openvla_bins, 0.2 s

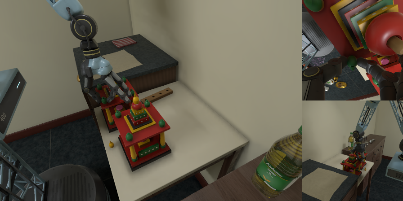R -199 -10 698, 10 88 47, 99 -4 -14, 18, tips 0 -23 175, 30 102 173, 0 19 177, -30 109 169. Base. Camera 1364, -7 -77 -63

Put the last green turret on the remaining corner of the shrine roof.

128 128 129 128 128 128 6 128 130 127 128 126 129 128 125 127 128 127 128 128 128 128
